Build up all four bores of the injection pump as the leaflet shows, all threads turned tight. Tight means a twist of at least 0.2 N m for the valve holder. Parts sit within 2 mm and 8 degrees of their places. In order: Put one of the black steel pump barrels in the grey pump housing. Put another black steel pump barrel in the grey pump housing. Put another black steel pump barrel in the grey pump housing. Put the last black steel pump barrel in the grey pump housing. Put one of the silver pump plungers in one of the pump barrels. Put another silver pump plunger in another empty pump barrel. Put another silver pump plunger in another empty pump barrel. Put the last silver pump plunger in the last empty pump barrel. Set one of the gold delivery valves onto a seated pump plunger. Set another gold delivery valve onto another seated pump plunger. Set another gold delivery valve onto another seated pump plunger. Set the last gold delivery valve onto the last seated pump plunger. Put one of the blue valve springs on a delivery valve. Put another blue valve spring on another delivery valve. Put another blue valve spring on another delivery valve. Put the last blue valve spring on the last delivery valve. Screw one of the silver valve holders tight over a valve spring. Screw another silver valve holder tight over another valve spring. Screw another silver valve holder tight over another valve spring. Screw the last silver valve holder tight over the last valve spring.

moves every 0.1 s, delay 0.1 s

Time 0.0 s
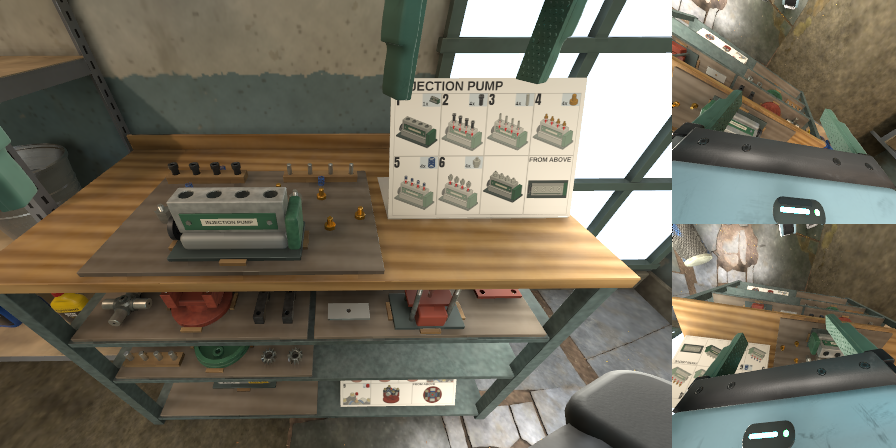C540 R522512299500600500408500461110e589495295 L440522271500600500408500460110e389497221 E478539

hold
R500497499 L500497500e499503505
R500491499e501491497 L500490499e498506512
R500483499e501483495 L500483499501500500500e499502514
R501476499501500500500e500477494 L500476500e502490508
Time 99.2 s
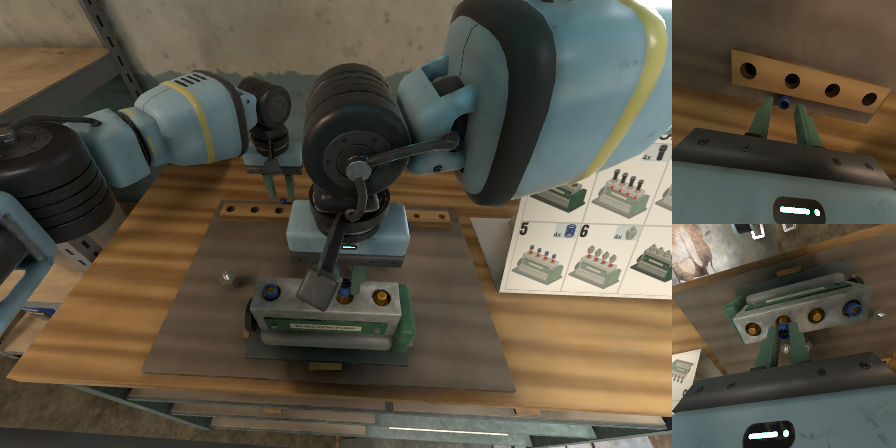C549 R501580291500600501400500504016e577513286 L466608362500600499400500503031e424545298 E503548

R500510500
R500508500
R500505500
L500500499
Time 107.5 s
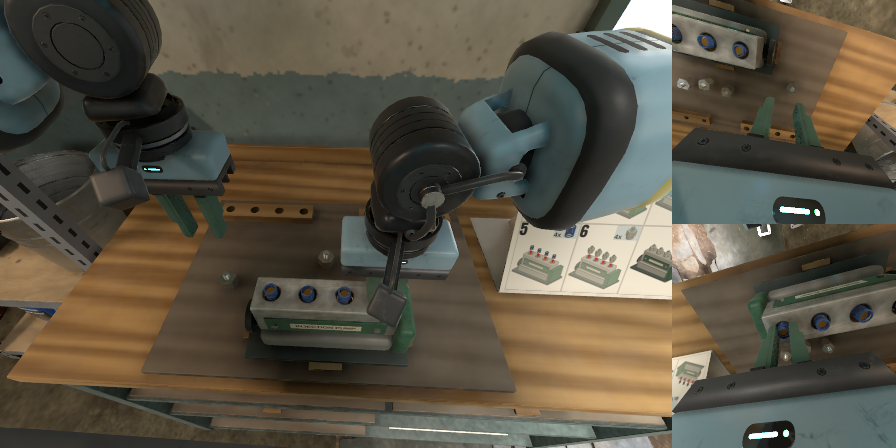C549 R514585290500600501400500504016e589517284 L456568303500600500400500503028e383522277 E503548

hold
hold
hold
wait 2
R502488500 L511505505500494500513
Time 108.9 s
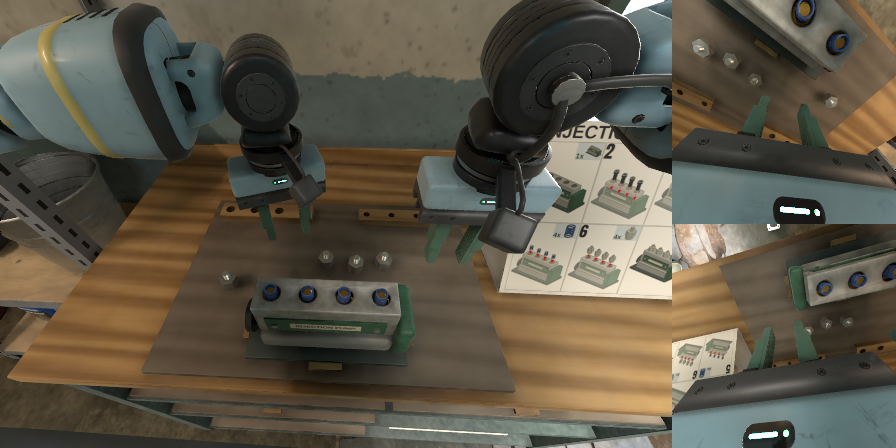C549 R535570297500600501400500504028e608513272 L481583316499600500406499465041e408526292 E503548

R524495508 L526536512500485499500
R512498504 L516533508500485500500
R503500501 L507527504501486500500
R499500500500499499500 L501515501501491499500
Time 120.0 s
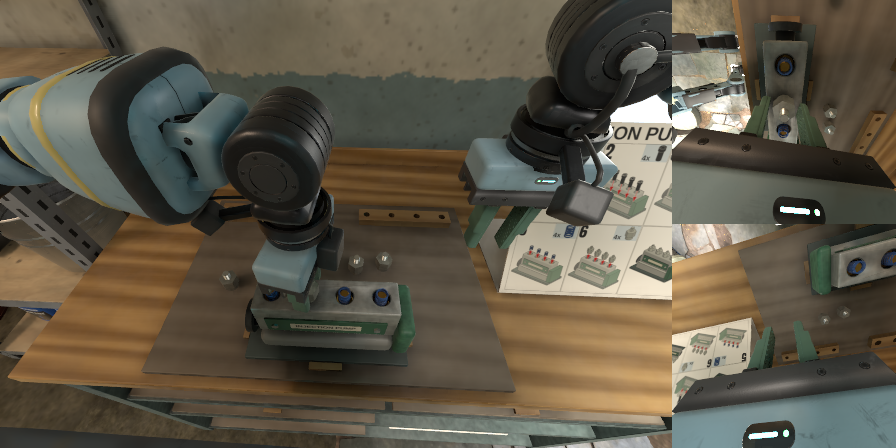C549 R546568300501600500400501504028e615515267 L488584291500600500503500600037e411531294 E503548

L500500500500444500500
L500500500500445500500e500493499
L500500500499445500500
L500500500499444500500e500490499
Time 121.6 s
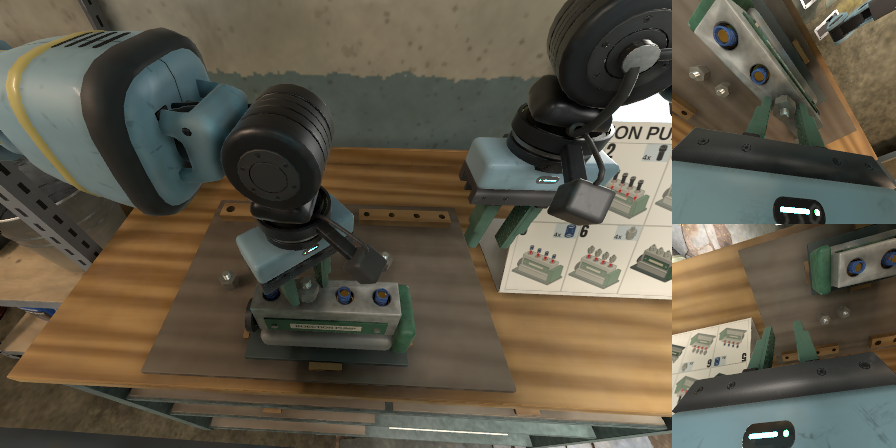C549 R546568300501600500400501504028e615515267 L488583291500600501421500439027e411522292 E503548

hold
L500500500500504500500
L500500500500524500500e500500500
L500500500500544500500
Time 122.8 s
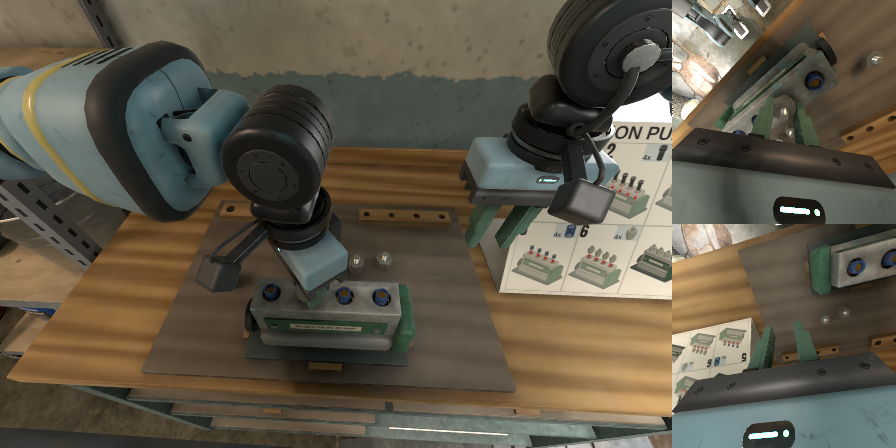C549 R546568300501600500400501504028e615515267 L488583291499600500450500587026e411529294 E503548

L500500500501555500500
L500500500501556500500e500506501
L500500500501556500500
L500500500501556500500e500505501
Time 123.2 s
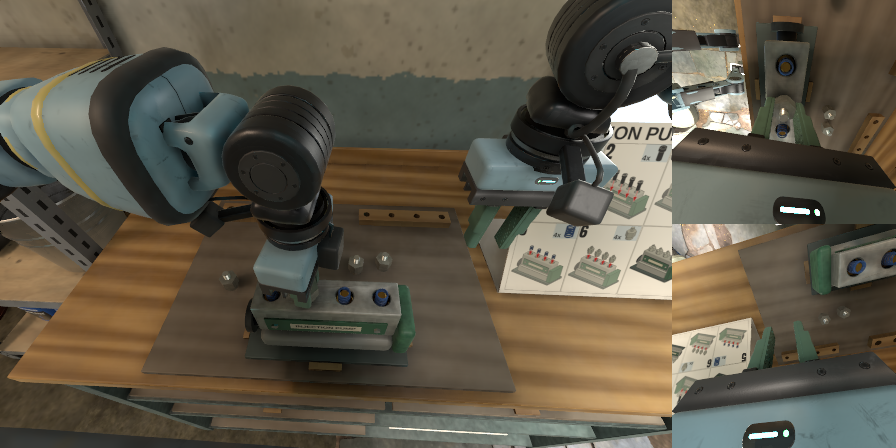C549 R546568300501600500400501503028e615515267 L488584291499600500530500595026e411532294 E503548

L500500500501556500500
L500500500501556500500e500503500
L500500500501556499500
L500500500501556499500
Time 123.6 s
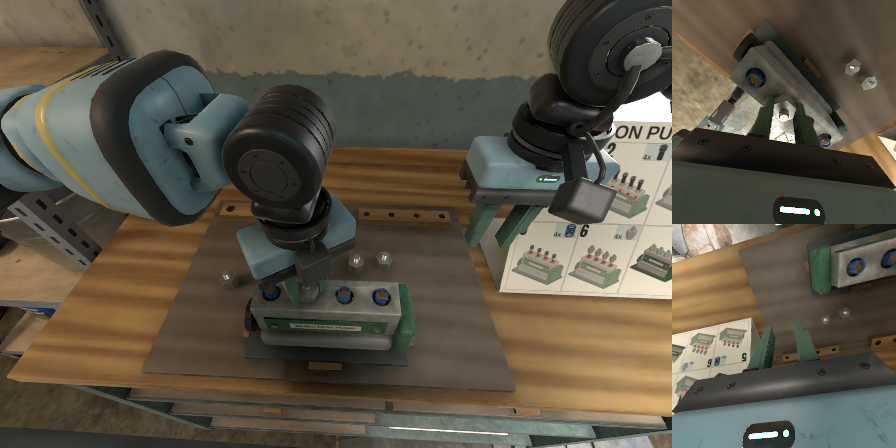C549 R546568301501600501400501504028e615515267 L488584291499600500595501532026e411535295 E503548

L500500500501556500500
L500500500501556500500e500505501
L500500500501556500500
L500500500501556500500e500502500
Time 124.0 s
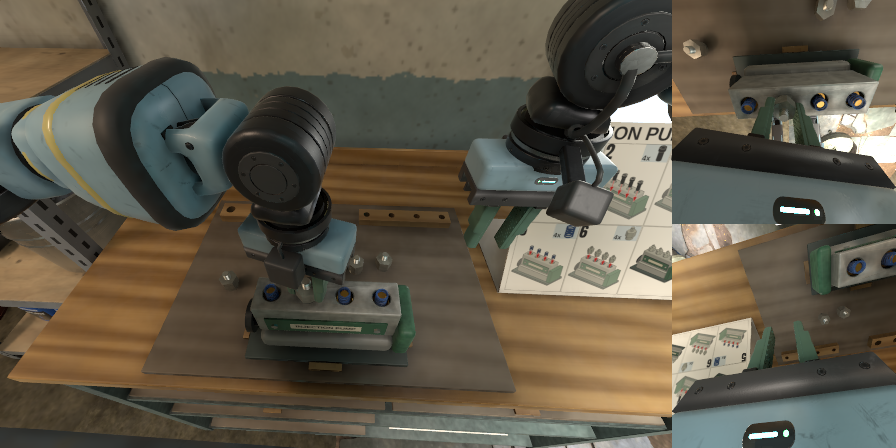C549 R546568300501600500400501503028e615515267 L488583290499600500587501451026e412537295 E503548

L500500500501556499500
L500500500501554500500
L500500500500547500500
L500500500500537500511
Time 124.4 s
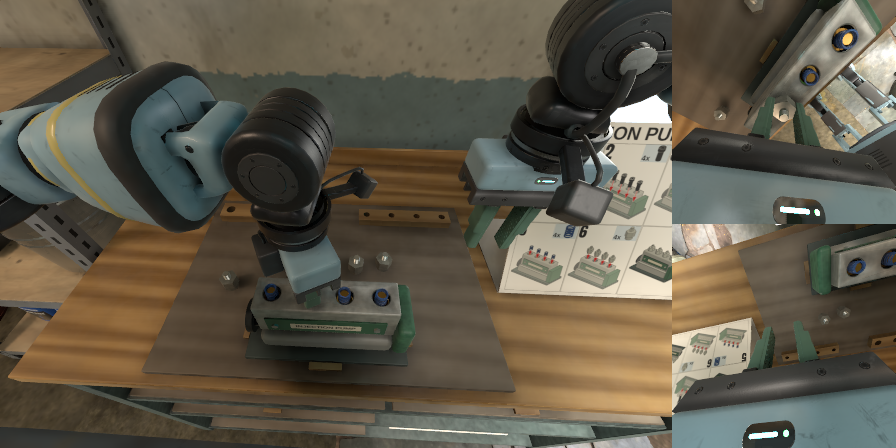C549 R546568300501600500400501504028e615515267 L488584291500600500534501406026e412539295 E503548

L500500500500521500500
L500500500500507500500
hold
hold
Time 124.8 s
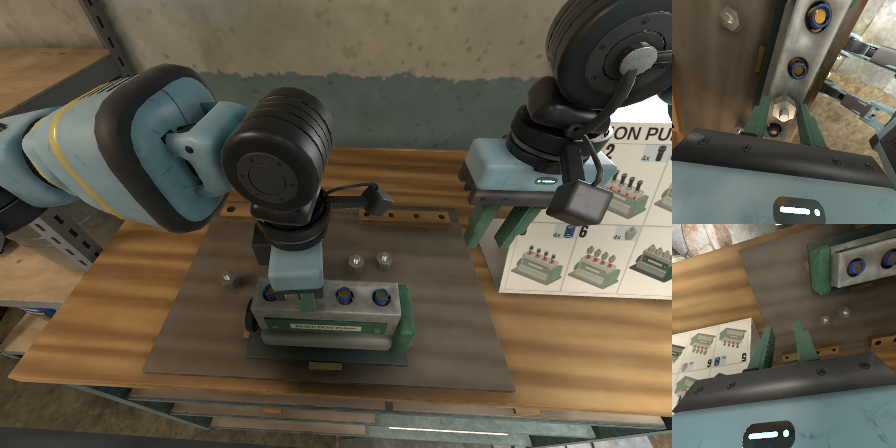C549 R546568300501600500400501504028e615515267 L488584291500600500508500400037e412540295 E503548

hold
L500500500500477500500e499496500
L500500500500454500500
L500500500500445500500e499494500
L500500500500444500500
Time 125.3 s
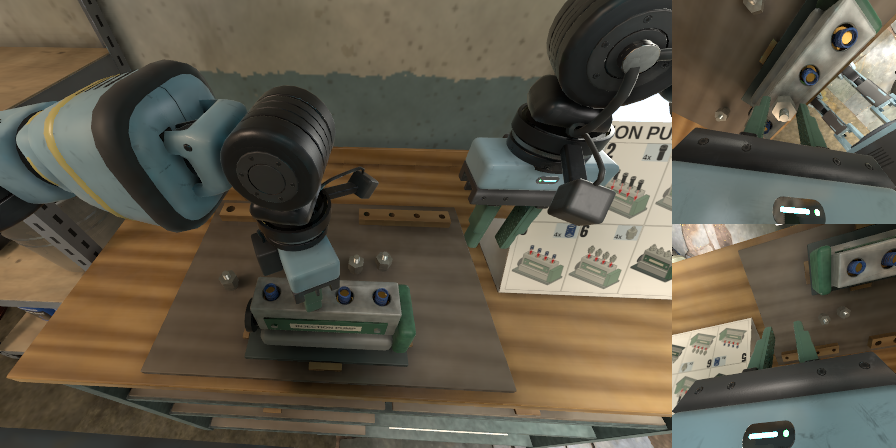C549 R546568300501600500400501503028e615515267 L488584290499600501550501413037e412539295 E503548

L500500500500444500500
L500499500500444499500e499494499
L500500500499444499500
L500500500499444500500
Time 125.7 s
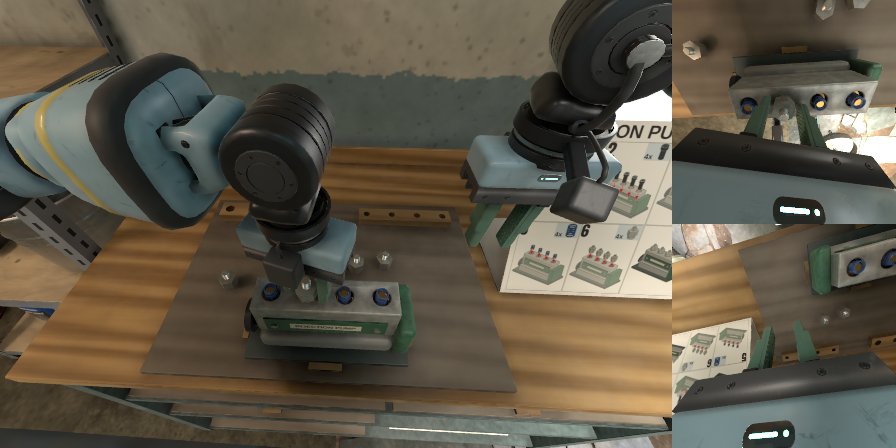C549 R546567300501600501400501504028e615514267 L488583290500600501598500479037e411536295 E503548

L500500500499445500500e500493499
L500500500500445500500
L500500500500444500500
L500501500499444500500e500493499
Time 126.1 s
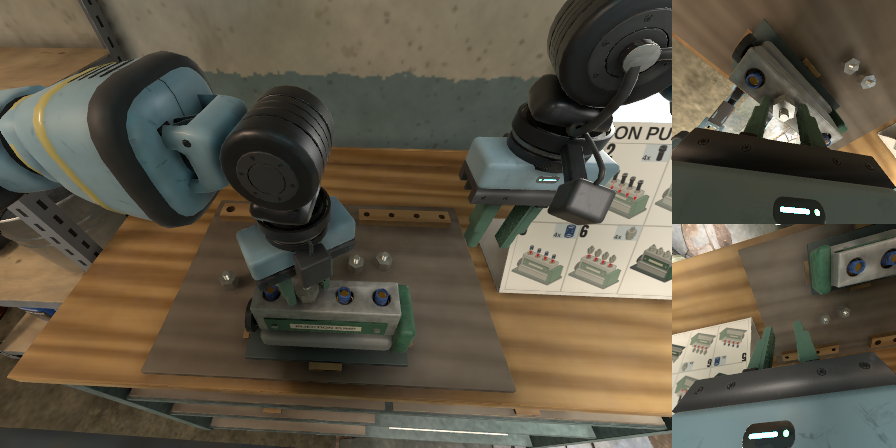C549 R546568300501600500400501504028e615515267 L488584291500600501581500558037e411534295 E503548

L500500500499444500500
L500500500500444500500
L500500500500444500500
L500499500500444500500e501492499
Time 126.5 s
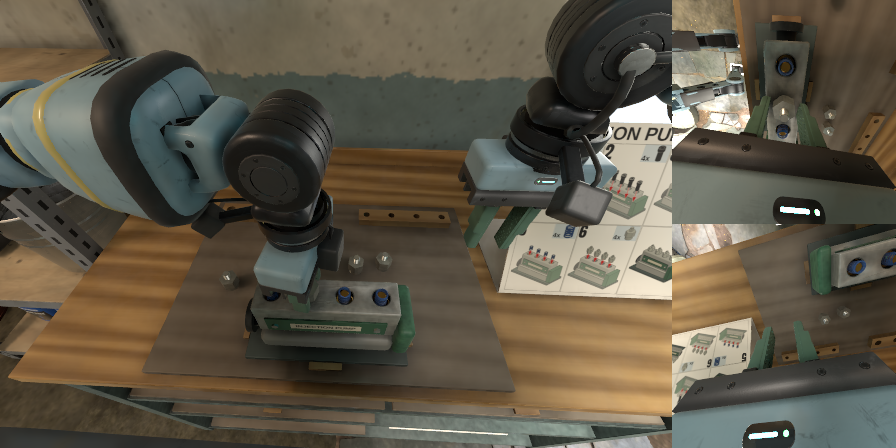C549 R546568300501600500400501504028e615515267 L488584291500600501511499599037e411532294 E503548

L500500500499444500500
L500500500499445500500
L500500500500445500500e500493499
L500500500500444500500
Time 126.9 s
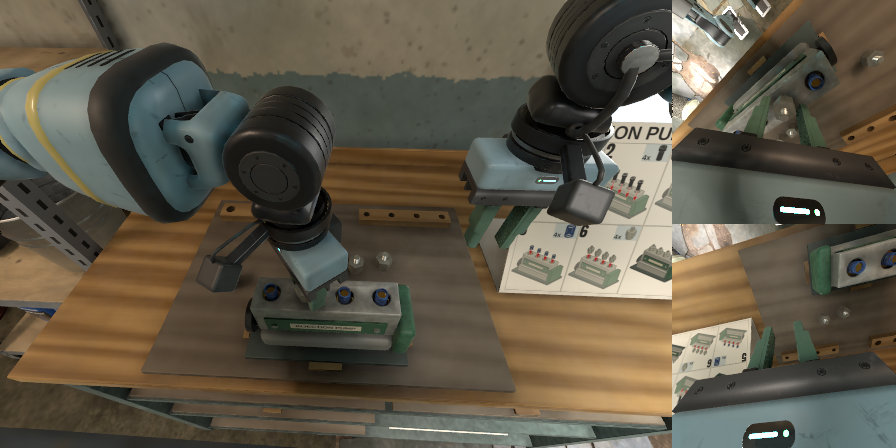C549 R546568300501600500400501503028e615515267 L488584291499600500426499568037e411528294 E503548

L500500500500444500500
L500499500500445499500e499491497
L500500500500445499500
L500500500499445500500
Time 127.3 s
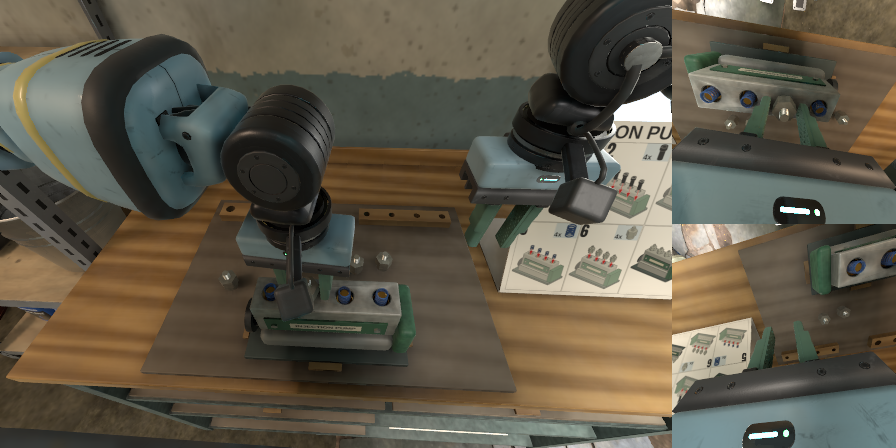C549 R546568300501600501400501504028e615515267 L488583291500600501400500501037e411526293 E503548

L500501500499452500500e501491498
L500500500500461500500
L500499500500478500500
L500500500
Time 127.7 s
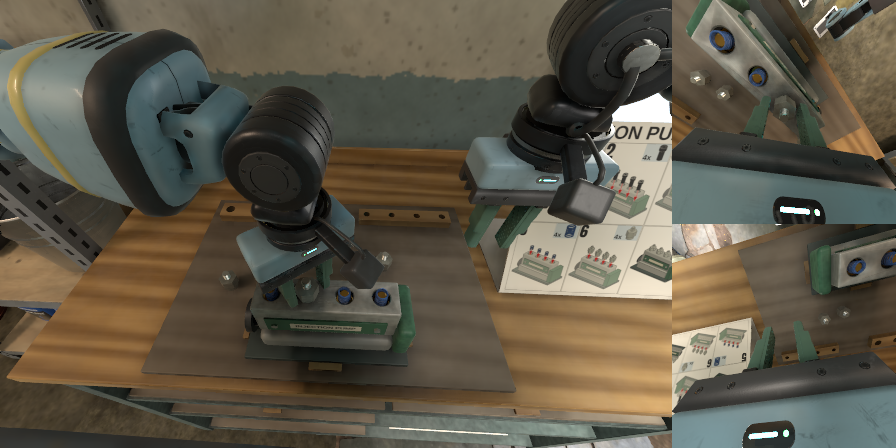C549 R546568300501600500400501504028e615515267 L488584291499600501420500440037e411522292 E503548

L500500500500499500500
L500500500500500500462
hold
hold
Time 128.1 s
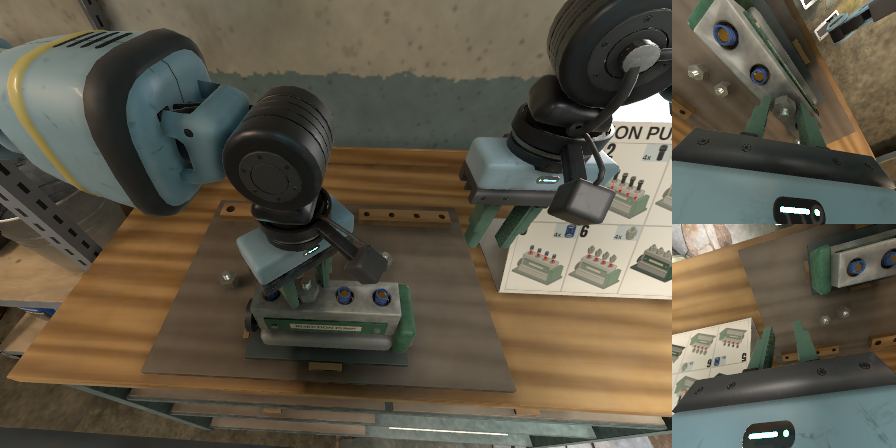C549 R546568300501600500400501504028e615515267 L488584291499600500421500438029e411522292 E503548

hold
L500500500500504500500
L500500500500523500500
L500500500500544500500
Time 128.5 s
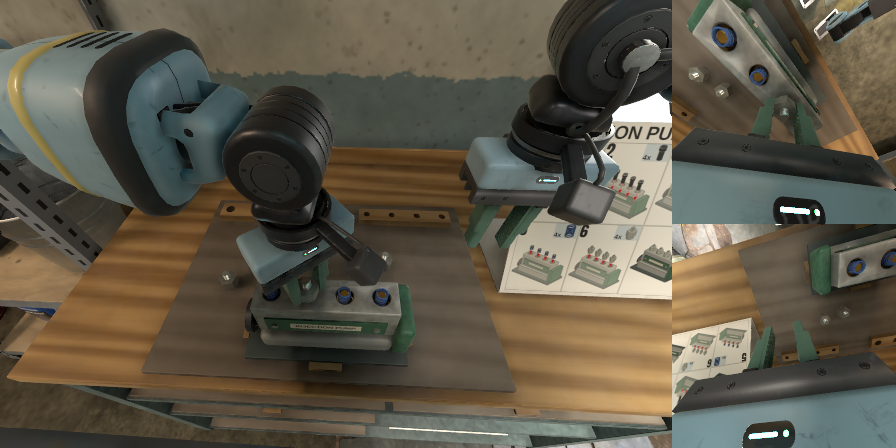C549 R546568300501600500400501504028e615515267 L488584291499600500417500444026e411522292 E503548

L500500500500554500500
L500500500500556500500e500507501
L500500500500555500500
L500500500501556500500
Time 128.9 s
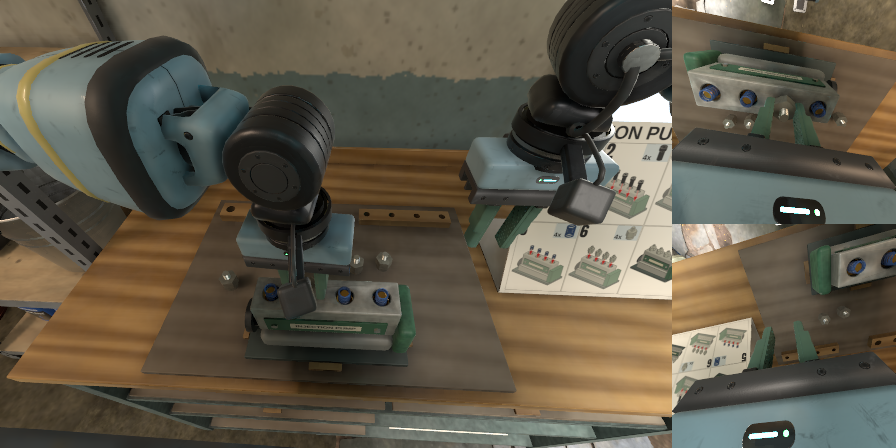C549 R546568300501600500400501504028e615515267 L488584291499600500402499519026e411526293 E503548

L500500500501556500500e500506501
L500500500500556500500
L501500500500556500500
L501500500501556500500e500504501
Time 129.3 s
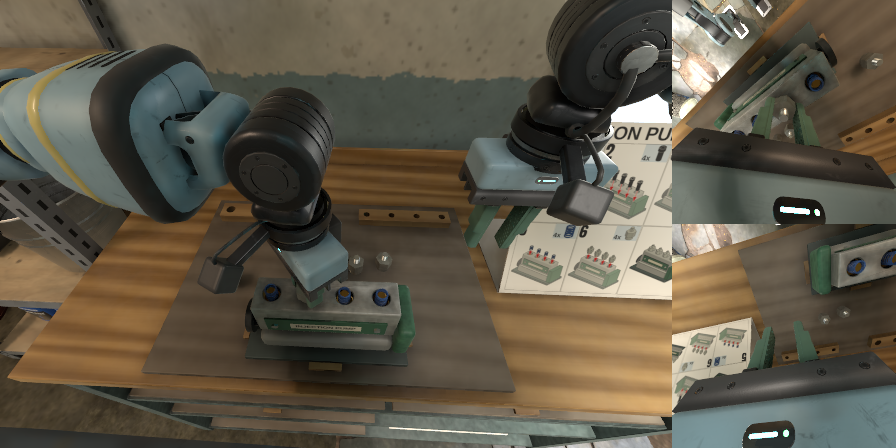C549 R546568300501600501400501504028e615515267 L488584291499600500449499586026e411529294 E503548

L501500500501556499500
L500500500500556500500
L500500500501556500500
L501500500501555499500e499504500
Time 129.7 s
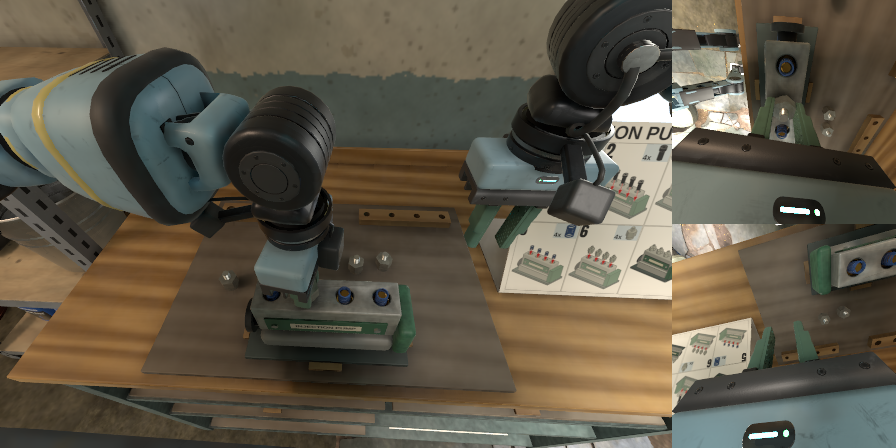C549 R546568300501600500400501503028e615515267 L488584291499600500529500596026e411532294 E503548

L501500500501556500500
L500500500501556500500
L500500500500555500500
L500500500501556500500e500503500
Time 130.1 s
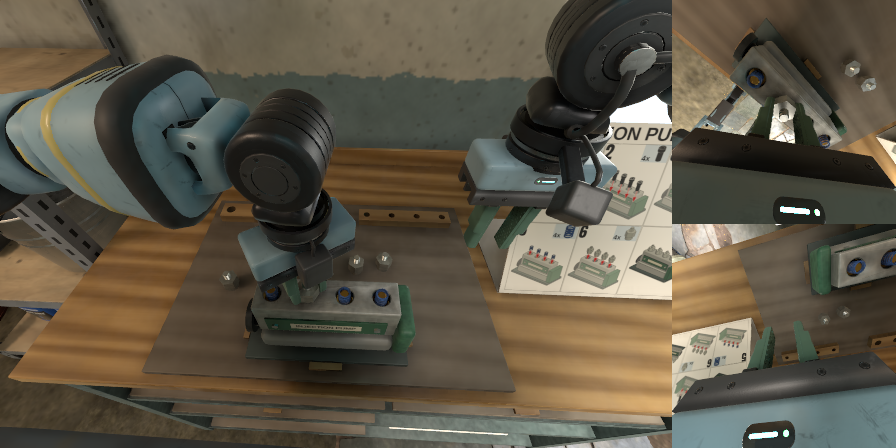C549 R546568300501600500400501504028e615515267 L488584291499600500590501543026e411535295 E503548

L500500500501556499500
L500500500500556500500
L500500500500556500500
L500500500500556500500e500505501
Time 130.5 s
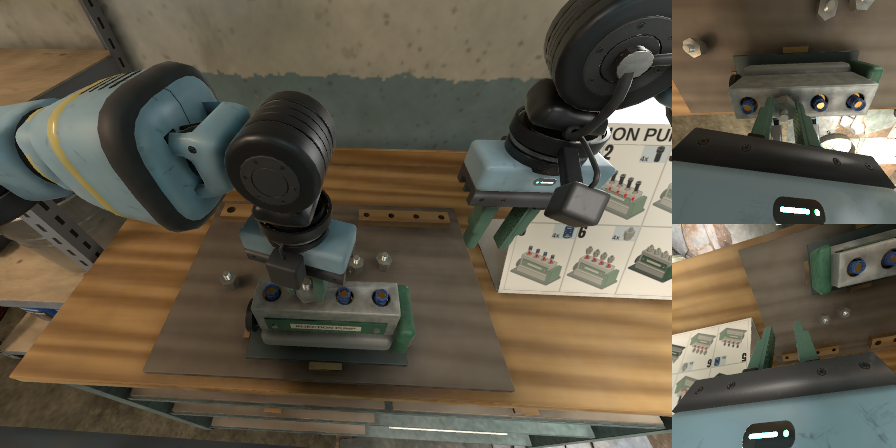C549 R546569301501600500400501503028e615515267 L488585291499600500592501461026e411537295 E503548

L500500500501556500500
L500500500501554500500e500502500
L500500500500548500500
L500500500500539500511
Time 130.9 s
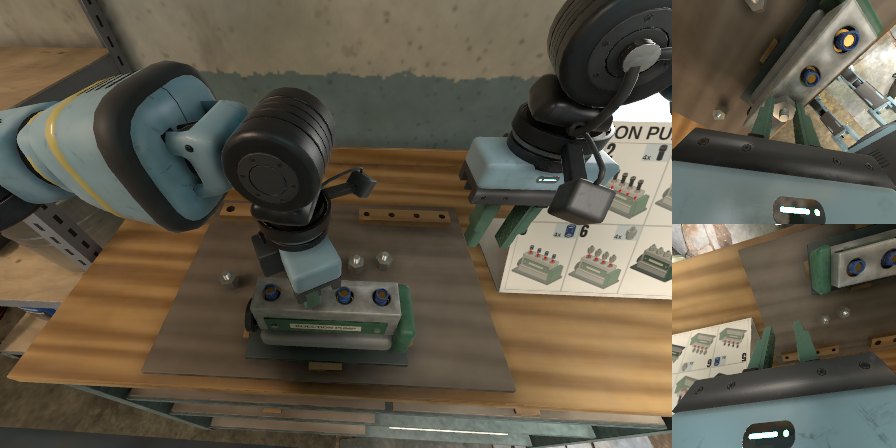C549 R546568300501600501400501504028e615515267 L488584291499600500535500406026e412539295 E503548

L500500500500522500500
hold
L500500500500501500500
hold
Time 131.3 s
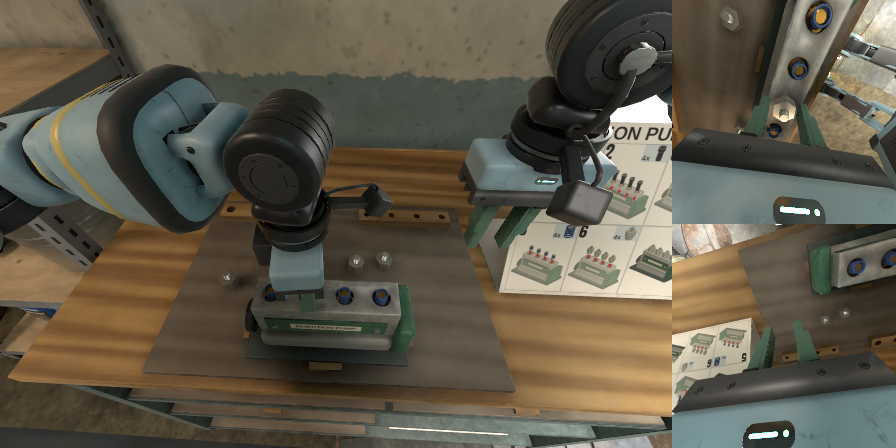C549 R546568300501600500400501503028e615515267 L488584291499600500508500400037e412540295 E503548

hold
L500500500500477500500
L500500500500453500500e499496500
L500500500500445500500
L500500500500445500500e499495500
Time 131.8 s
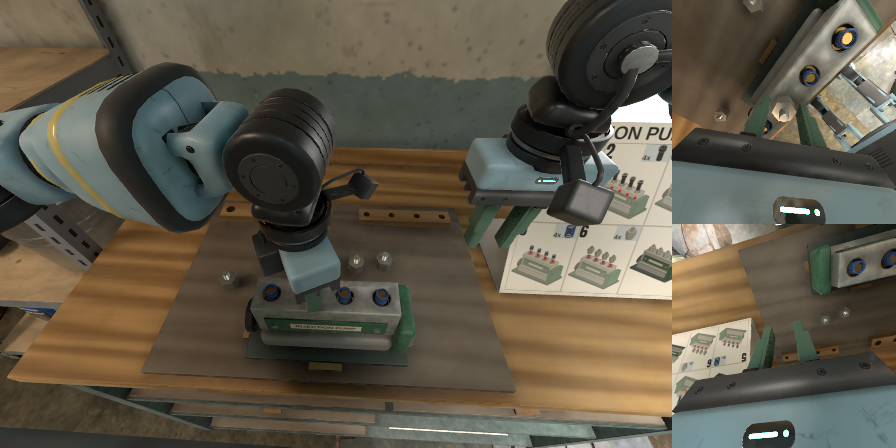C549 R546568300501600500400501503028e615515267 L488584291499600500559501419037e412538295 E503548

L500500500500444500500
L500500500500444500500e499493499
L500500500500444499500
L500500500500444499500
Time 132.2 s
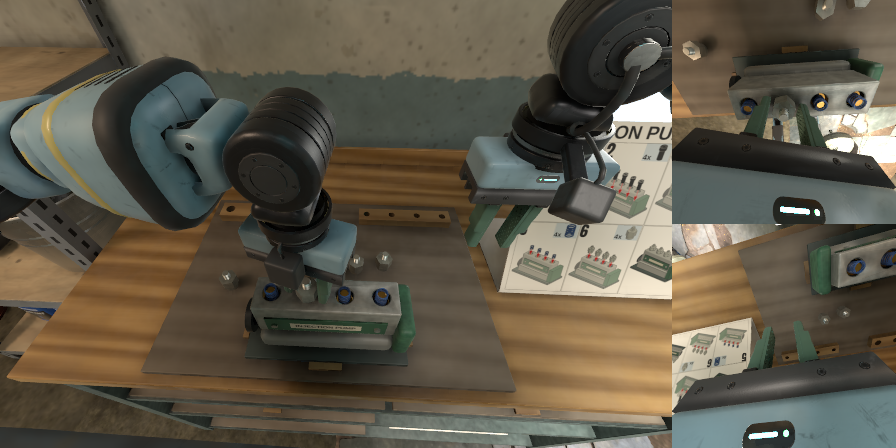C549 R546568300501600501400501504028e615515267 L488584291499600501598501479037e412537295 E503548

L500501500499444500500e500496500
L500500500499444500500
L500500500500444500500
L500499500500445500500e500491499
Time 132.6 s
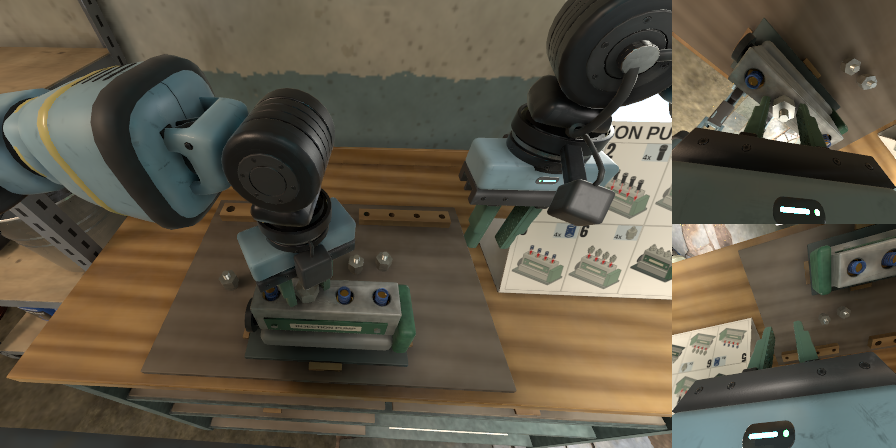C549 R546568300501600500400501503028e615515267 L488584291500600500581500559037e411535295 E503548

L500500500499445500500
L500500500499444500500
L500500500500444500500
L500500500500444500500e499493499
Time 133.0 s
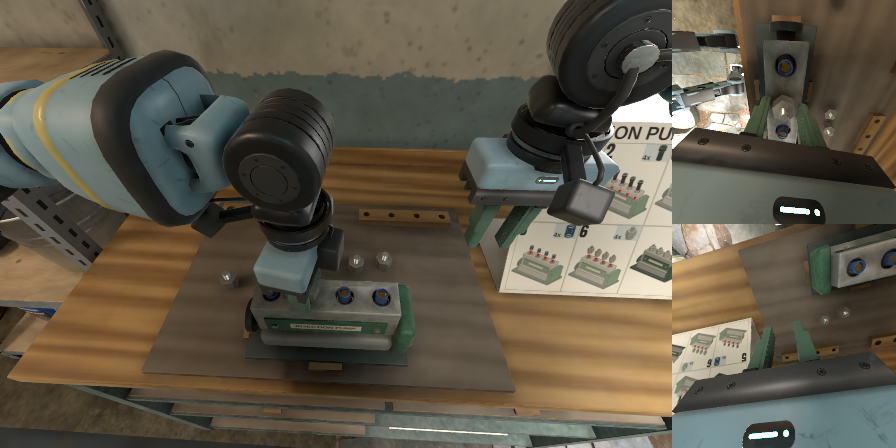C549 R546568300501600500400501504028e615515267 L488584291499600500511500599037e411532294 E503548

L500500500500444500500
L500500500499444500500
L500500500499444499500e499491498
L500500500500444500500
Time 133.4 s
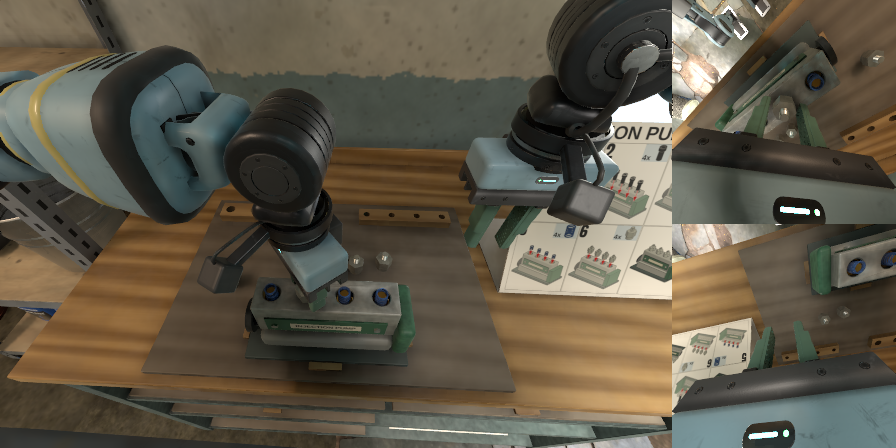C549 R546568300501600500400501504028e615515267 L488584291499600500434500575037e411530294 E503548

L500500500500444500500
L500500500500444500500
L500500500499445500500e499493499
L500500500499446499500
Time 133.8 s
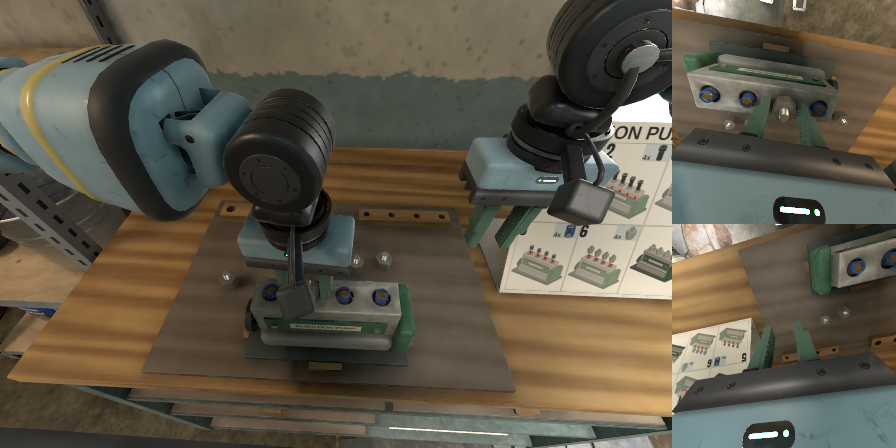C549 R546568300501600500400501504028e615515267 L488584291499600501400499501037e411527293 E503548

L500500500500450500500
L500500500500458500500e502491498
L500500500500476500500
L500499500500492500500
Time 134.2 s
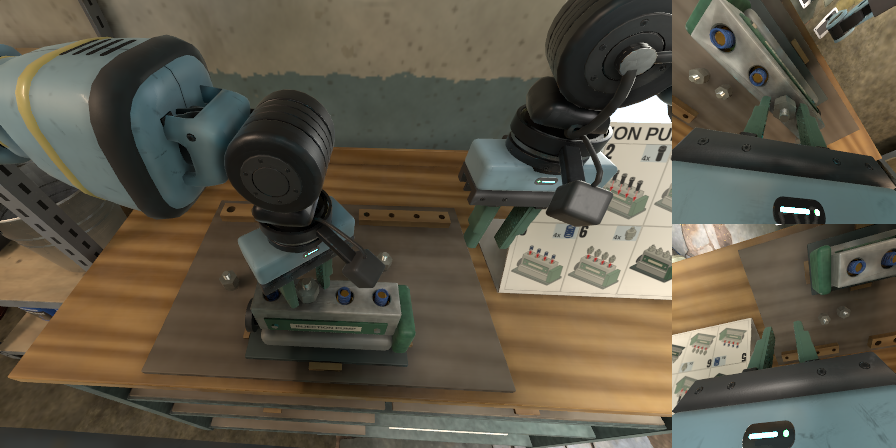C549 R546568300501600500400501503028e615515267 L488584291500600501421500438037e411523293 E503548

hold
L500500500500500500462
hold
hold
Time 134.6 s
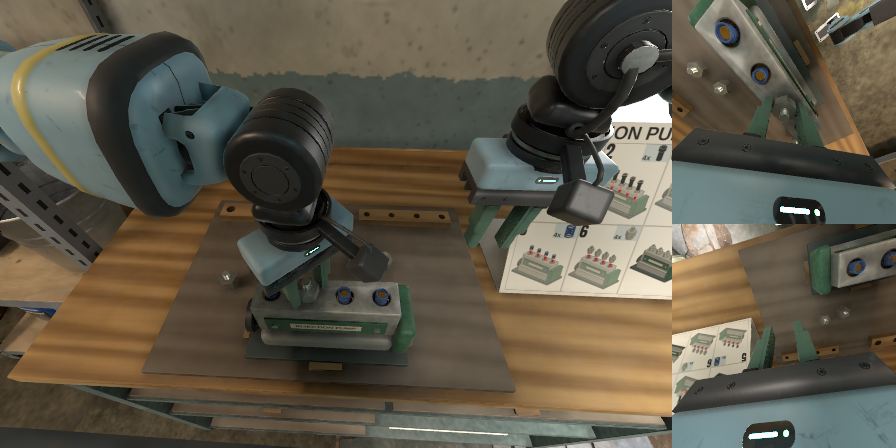C549 R546568300501600500400501504028e615515267 L488584291499600500423500436027e411522292 E503548

hold
L500500500500504500500
L500500500500523500500
L500500500500544500500
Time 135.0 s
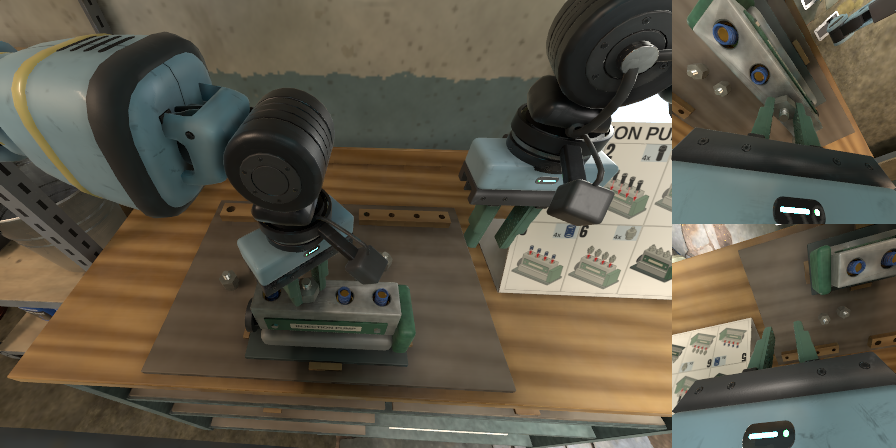C549 R546568300501600500400501504028e615515267 L488584291499600500415500448026e411523293 E503548

L500500500500554500500
L500500500501556500500e500506502
L500500500501556500500
L500500500501555500500
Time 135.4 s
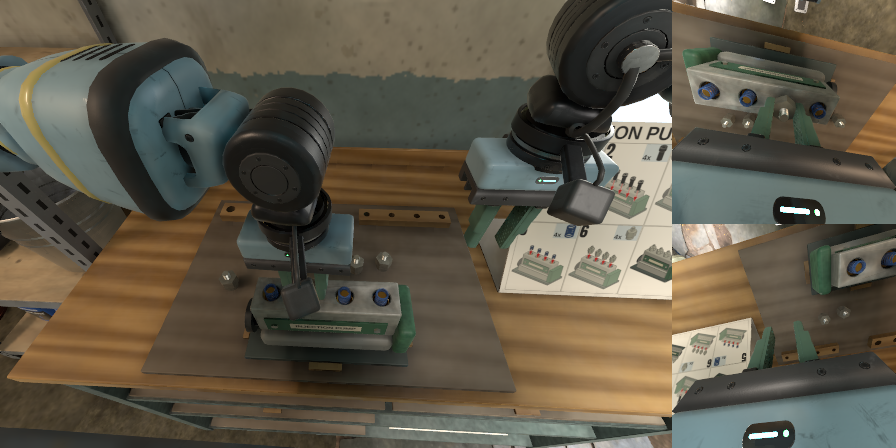C549 R546568300501600500400501503028e615515267 L488584291499600500401499516026e411526293 E503548

L500500500500556500500e499506501
L500500500500556500500
L500500500501556500500
L500500500501556500500
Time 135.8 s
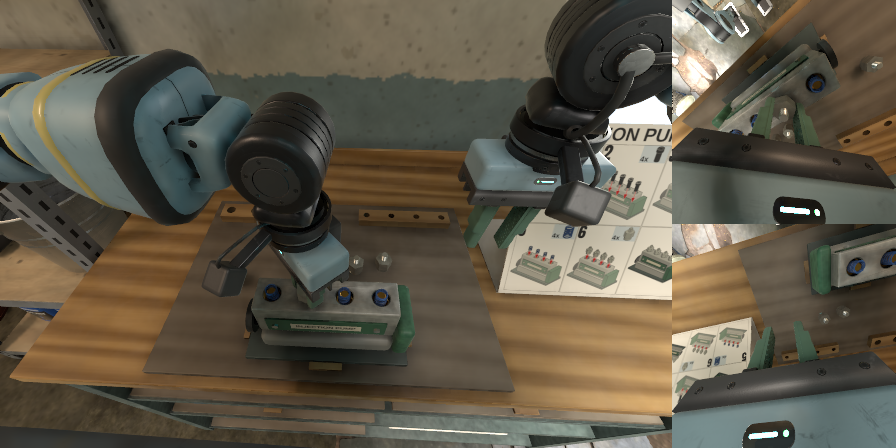C549 R546569301501600501400501504028e615515267 L488585291499600500446499584026e411530294 E503548

L500500500501556500500e500505501
L500500500501556500500
L500500500501556500500
L500500500501556500500e500503500
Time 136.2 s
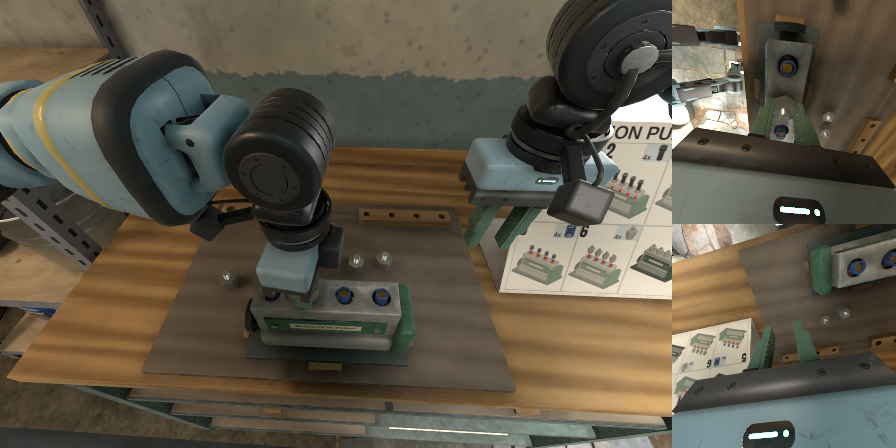C549 R545568300501600500400501503028e615515267 L488584291499600500526500596026e411532294 E503548

L500500500501555499500
L500500500501556499500
L500500500501556500500
L500500500501556500500
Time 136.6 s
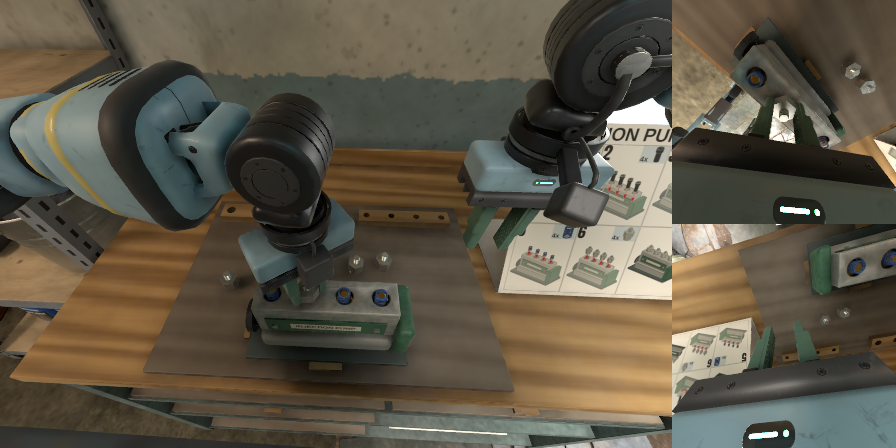C549 R546569301501600500400501504028e615515267 L488585291499600500593501536026e411536295 E503548

L500500500501556500500e500504501
L500500500501556500500
L500500500501556500500e500501500
L500500500501555500500
